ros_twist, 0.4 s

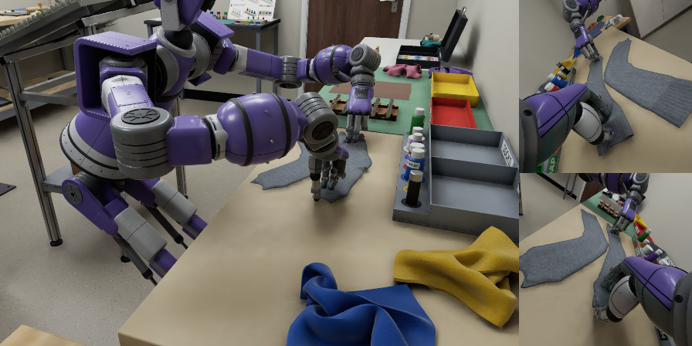R 527 -147 16, 0 0 -100, 22 98 0, 39, tips 15 19 125, 23 73 125, 6 73 125, -10 40 66. L 541 192 16, 0 0 -100, -13 99 0, 21, tips 15 -31 124, 24 -70 126, 6 -65 125, -10 -41 62. Base. Camera 665 -950 455, -30 84 -45, 94 33 0

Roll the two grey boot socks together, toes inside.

right_twist: {linear: {x: 0.000, y: 0.000, z: 0.028}, angular: {x: 0.00, y: 0.00, z: -0.01}}
right_gripper: {position: 0.039}
right_thumb: {thumb_x: 0.000, thumb_y: 0.000, thumb_z: 0.000}
right_index: {index_x: 0.002, index_y: 0.002, index_z: 0.002}
right_middle: {middle_x: 0.000, middle_y: 0.000, middle_z: 0.000}
right_ring: {ring_x: 0.000, ring_y: 0.000, ring_z: 0.000}
left_twist: {linear: {x: -0.002, y: 0.000, z: 0.028}, angular: {x: -0.01, y: 0.00, z: 0.03}}
left_gripper: {position: 0.022}
left_thumb: {thumb_x: -0.001, thumb_y: 0.003, thumb_z: 0.001}
left_index: {index_x: 0.000, index_y: 0.000, index_z: 0.000}
left_middle: {middle_x: 0.000, middle_y: 0.000, middle_z: 0.000}
left_ring: {ring_x: 0.000, ring_y: 0.000, ring_z: 0.004}
cmd_vel: {linear: {x: 0.000, y: 0.000}, angular: {z: 0.000}}
